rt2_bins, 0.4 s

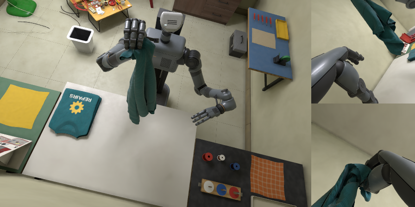R 550 -64 899, 98 20 9, -9 -2 100, 2, tips 15 40 122, 25 58 125, 6 58 129, -13 48 121. L 487 329 326, 47 -53 -70, -46 53 -71, 96, tips 17 13 122, 29 -106 123, 6 -107 125, -18 -107 121. Base. Camera 896 24 1324, -40 3 -92, -24 96 13

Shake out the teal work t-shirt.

0 127 129 129 128 128 128 255 128 128 128 128 128 128 128 128 128 128 128 128 128 128 128 128 128 128 0 128 128 128 128 128 128 128 128 128 128 128 128 128 128 128
